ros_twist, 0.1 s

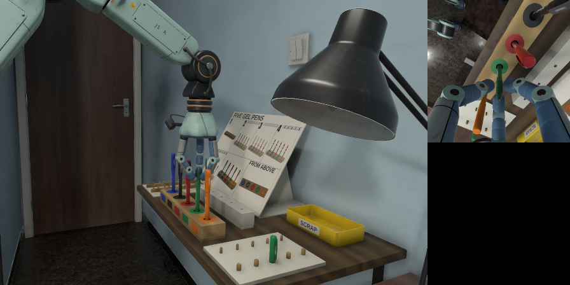R 468 -71 131, -1 1 -100, 99 -17 -1, 15, tips 0 -16 147, 14 8 147, -13 8 147. Base. Camera 31 -698 309, 60 79 -13, 79 -61 2

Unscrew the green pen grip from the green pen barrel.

twist: {linear: {x: 0.000, y: 0.000, z: 0.000}, angular: {x: -0.02, y: 0.05, z: -2.09}}
gripper: {position: 0.016}
thumb: {thumb_x: 0.000, thumb_y: 0.000, thumb_z: 0.000}
index: {index_x: 0.000, index_y: 0.000, index_z: 0.000}
middle: {middle_x: 0.000, middle_y: 0.000, middle_z: 0.000}
cmd_vel: {linear: {x: 0.000, y: 0.000}, angular: {z: 0.00}}
